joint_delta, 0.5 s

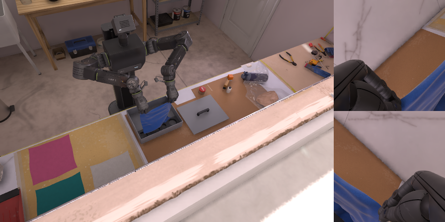R joints 130 28 -117 94 92 -60 63, 580 -76 231, 0 5 -100, 100 6 1, 0, tips 13 37 105, 18 41 105, 7 43 108, -10 38 102, -24 40 92. L joints 131 30 -119 95 93 -59 62, 580 94 231, 0 -5 -100, -100 6 -1, 0, tips 13 -33 105, 18 -38 104, 5 -40 106, -11 -38 102, -24 -40 92. Torso joints 646. Base. Camera 1214 -343 1248, -47 31 -83, 47 88 7

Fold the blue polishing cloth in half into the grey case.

R514527473608450519589500t503526488i499487493m498489494r500501500l500500500 L517527470608449520590500t502475489i498510495m499508496r500500500l500500500 B500500500
